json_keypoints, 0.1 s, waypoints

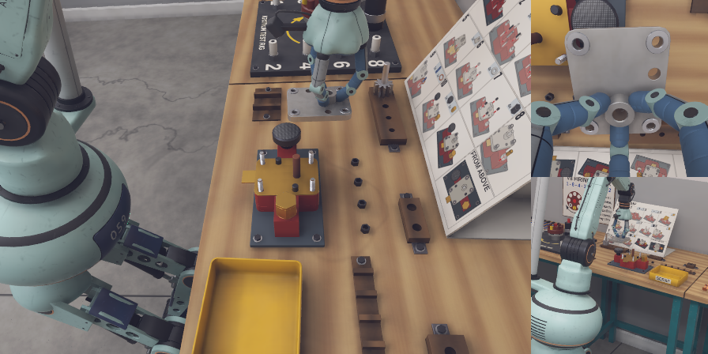R 449 118 957, -5 -1 -100, 38 92 -3, 19, tips 0 -18 146, 16 8 146, -15 8 146. Base. Camera 467 -460 1359, -16 67 -72, 98 17 -7
{"arm": {"points": [454.6, 118.6, 1077.1, 441.2, 99.4, 957.8, 456.2, 135.7, 956.7], "thumb": [0.0, -17.7, 145.7], "index": [16.1, 8.4, 146.3], "middle": [-14.8, 8.4, 145.9]}, "base": [0.0, 0.0, 0.000]}

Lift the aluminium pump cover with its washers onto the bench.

{"arm": {"points": [477.0, 189.4, 1025.5, 472.2, 178.1, 905.4, 481.8, 201.5, 905.5], "thumb": [0.0, 5.2, 132.8], "index": [-14.2, -8.2, 124.3], "middle": [14.6, -7.6, 124.3]}, "base": [0.2, -0.5, 0.000]}
